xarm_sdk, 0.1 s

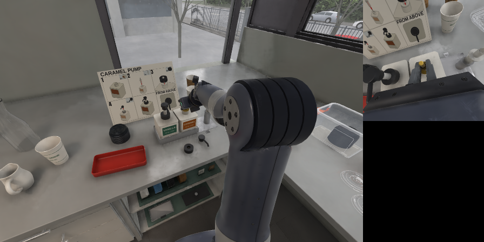R 639 9 157, 69 16 -71, 24 -97 1, 15. Base. Head -10 40. Camera 25 139 590, 75 -13 -64, -17 -98 0
arm.set_servo_cartesian([639.4, 8.8, 157.3, 179.4, -45.1, 14.2])
arm.set_gripper_position(113)
base.move(0.0, 0.0, 0.0)
head.move(-10.0, 40.0)

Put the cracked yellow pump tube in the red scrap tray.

arm.set_servo_cartesian([640.3, 9.2, 164.5, 179.4, -45.1, 14.2])
arm.set_gripper_position(0)
base.move(0.1, 0.0, 0.0)
